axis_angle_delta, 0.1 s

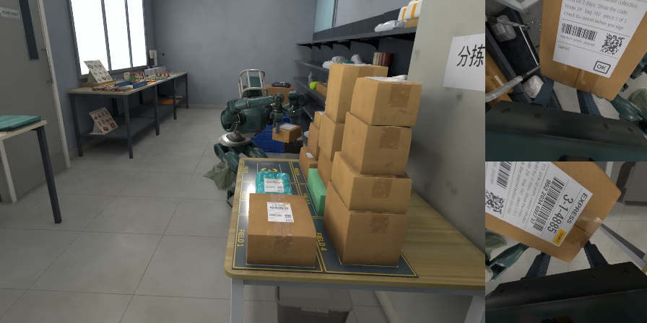R 507 -162 810, -2 -4 -100, 90 -44 0, 60. L 499 33 812, 14 10 -98, -93 -34 -17, 44. Base. Camera 1997 -1522 1307, -76 56 -34, 59 81 3

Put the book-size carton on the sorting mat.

right position: -0.5 1.2 0.2; rotation: 0.28 -0.07 0.96 2.4; gripper: 5.5
left position: 0.1 -0.9 0.2; rotation: -0.52 -0.32 0.79 1.6
base: -1.4 -3.1 3.2
